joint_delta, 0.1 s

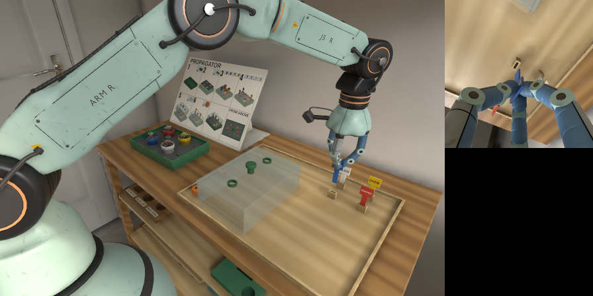R joints 114 55 60 10 69 -29, -282 -601 119, 0 0 -100, 3 -100 0, 0, tips 0 -10 147, 6 5 146, -6 4 146. Torso joints 208. Base. Camera -474 -19 474, 63 -60 -49, -70 -72 -3

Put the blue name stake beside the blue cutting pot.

R487451533500514516499t500510495i491490493m509491494 B500500500
